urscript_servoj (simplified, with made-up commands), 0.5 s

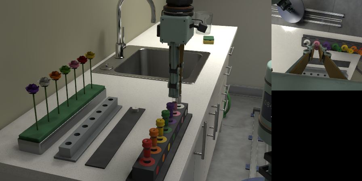R joints -11 28 114 0 38 52, 683 128 139, 0 0 -100, 66 75 0, 19. Torso joints 148. Base. Camera 1194 1057 562, -35 -86 -38, -93 37 0
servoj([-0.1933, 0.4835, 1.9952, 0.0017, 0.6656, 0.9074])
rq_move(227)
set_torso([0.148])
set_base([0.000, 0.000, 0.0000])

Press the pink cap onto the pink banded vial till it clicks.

servoj([-0.1933, 0.5106, 2.0082, 0.0017, 0.6260, 0.9074])
rq_move(244)
set_base([0.000, 0.000, 0.0003])
